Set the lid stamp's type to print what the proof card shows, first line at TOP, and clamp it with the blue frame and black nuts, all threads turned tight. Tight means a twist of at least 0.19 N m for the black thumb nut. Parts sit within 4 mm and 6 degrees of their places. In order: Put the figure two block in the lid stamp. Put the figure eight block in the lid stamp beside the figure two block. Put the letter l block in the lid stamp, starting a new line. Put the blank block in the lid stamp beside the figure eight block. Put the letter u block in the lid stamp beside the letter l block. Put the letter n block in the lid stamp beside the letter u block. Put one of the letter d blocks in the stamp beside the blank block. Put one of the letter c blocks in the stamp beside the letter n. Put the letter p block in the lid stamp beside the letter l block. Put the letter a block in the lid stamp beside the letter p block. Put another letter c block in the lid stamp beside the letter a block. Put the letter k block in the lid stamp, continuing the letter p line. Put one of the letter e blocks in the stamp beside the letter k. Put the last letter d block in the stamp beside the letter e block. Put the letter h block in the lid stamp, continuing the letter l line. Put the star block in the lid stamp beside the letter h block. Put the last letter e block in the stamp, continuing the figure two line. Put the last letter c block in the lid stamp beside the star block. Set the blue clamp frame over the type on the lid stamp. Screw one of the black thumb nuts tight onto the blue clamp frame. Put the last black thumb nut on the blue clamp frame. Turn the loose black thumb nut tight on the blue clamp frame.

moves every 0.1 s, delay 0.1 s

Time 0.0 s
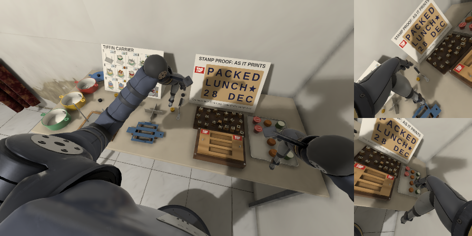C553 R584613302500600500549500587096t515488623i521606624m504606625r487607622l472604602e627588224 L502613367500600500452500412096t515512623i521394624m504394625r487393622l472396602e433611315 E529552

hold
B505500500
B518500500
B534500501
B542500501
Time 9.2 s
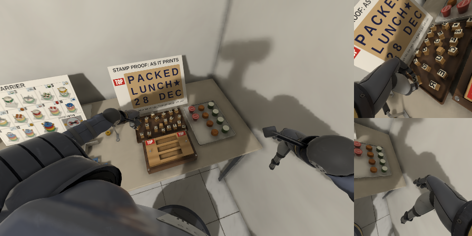C553 R584613302500600500549500587096t515488623i521606624m504606625r487607622l472604602e627588224 L446663363500600500472500404005t515468624i516440625m506456572r490460564l479461558e391601278 E529552

L522463485501528499500m500500497r500500497l501500498
L528476481501535499500m500500497l501500498
L530487480501538499500m500500497r500500497l500500498
L531493480501539498500m500500497r500500497l500500498
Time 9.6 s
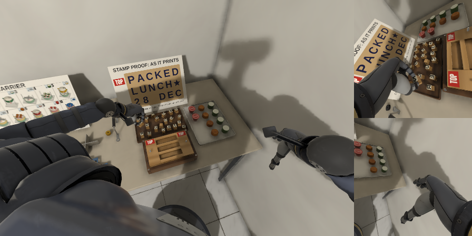C553 R584613302500600500549500587096t515488623i521606624m504606625r487607622l472604602e627588225 L457649357501600502434502425005t515468624i516440625m506456569r490460561l479461555e383583285 E529552

L529497480500537498500e507457542
L526499482500535498500m500500497r500499497l500499498e509492523
L527500482501536498500e511528507
L530500480501538497500m500500497l500499498e516546503
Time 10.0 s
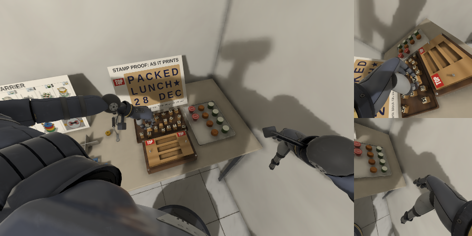C553 R584613302500600500549500587096t515488623i521606624m504606625r487607622l472604602e626588224 L468648348504600501405504470005t515468624i516440625m506456566r490459558l479460553e383568299 E529552

L531499479500539497500
L532500480499539497500m500499498r499499499l500499499
L532501480499539498500
L531500480500539498500
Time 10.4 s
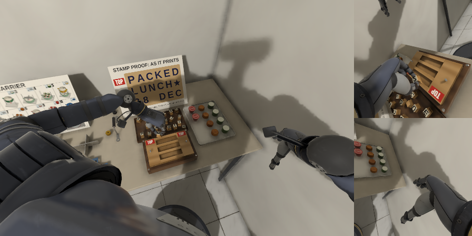C553 R584613302500600500549500587096t515488623i521606624m504606625r487607622l472604602e627588225 L482648339508600497404508526005t515468624i516440625m507455563r490459557l478459551e393587302 E529552

L530500480500539498500r500498499
L530501480499538499500
L530503480499538499500
L529504481498537499500e549513524
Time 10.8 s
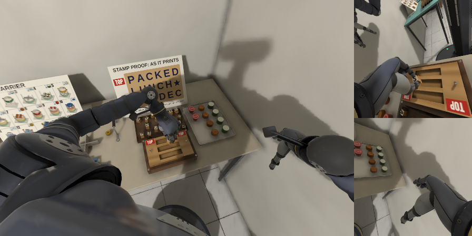C553 R584613302500600500549500587096t515488623i521606624m504606625r487607622l472604602e627588225 L495648331507599493434510575006t515468624i516440625m507455563r490457556l478459551e411601312 E529552

L524506484498530500500
L518506489499522500500
L509504494500512500500
L502501498
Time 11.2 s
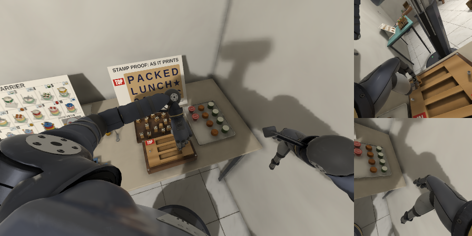C553 R584613302500600500549500587096t515488623i521606624m504606625r487607622l472604602e626588224 L505651324504599488469512594006t515468624i516440625m507455563r490457556l478459551e428605319 E529552

hold
hold
L502503500500498500500
L503505499500497500500
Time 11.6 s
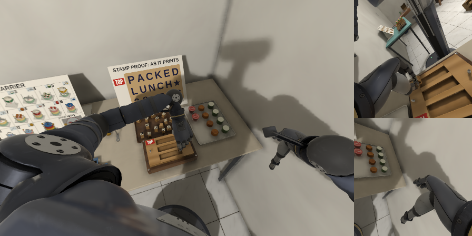C553 R584613302500600500549500587096t515488623i521606624m504606625r487607622l472604602e627588224 L505651324504599488470512595006t515468624i516440625m507455563r490457556l478459551e430606320 E529552

L502508499
L501510500
L500512500
L500512500
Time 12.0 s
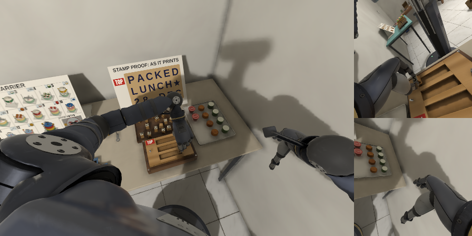C553 R584613302500600500549500587096t515488623i521606624m504606625r487607622l472604602e627588225 L506655324504599489468512594006t515468624i516440625m507455563r490457556l478459551e431607319 E529552

L500508500
L500504501
L500503500503500501500
L500504498506500502500
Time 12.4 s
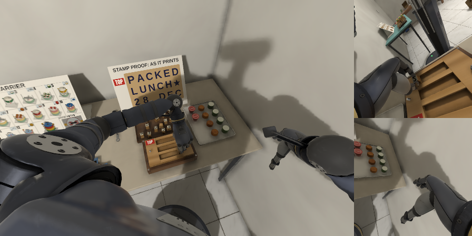C553 R584613302500600500549500587096t515488623i521606624m504606625r487607622l472604602e627588224 L506658325504599489468512594006t515468624i516440625m507455563r490457556l478459551e431608318 E529552

L501505497508500503500
L503504498508500502500
L502502499
hold
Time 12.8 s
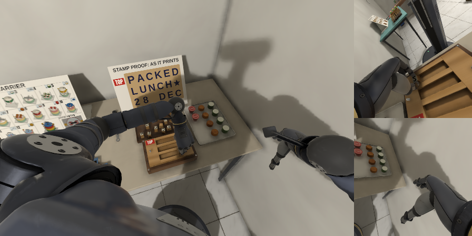C553 R584613302500600500549500587096t515488623i521606624m504606625r487607622l472604602e627588225 L506659324501600499468501595006t515468624i516440625m507455563r490457556l478459551e431608318 E529552

hold
L500501500500500501500t501495499i501505499
L500500500t500501500i500501500
L500500500500500500500t500502500i500499500
L500499500t500503500i500497500
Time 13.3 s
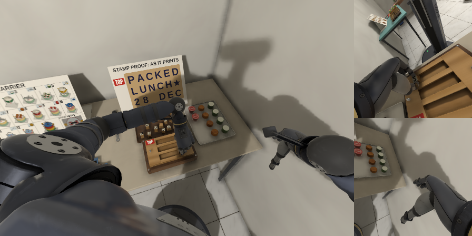C553 R584613302500600500549500587096t515488623i521606624m504606625r487607622l472604602e627588225 L506659324500600500468500595007t515469624i516439625m507455563r490457556l478459551e431608318 E529552

Lt500503500i500496500
L500496500500499500500
L500488502500496500500i500497500m500500502r500501502l501502502
L499482507500491500500t500501500m500502507r500502506l501502505
